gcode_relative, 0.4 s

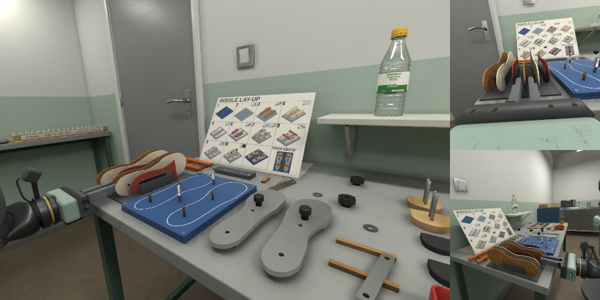R 403 552 15, 100 -1 3, -1 -100 0, 13. Base. Camera 171 -1 222, 78 58 -22, 59 -81 -3

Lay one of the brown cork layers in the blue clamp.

G91 G1 X-0.4 Y0.3 Z0.0 A0.0 B0.0 C0.0 S0.4
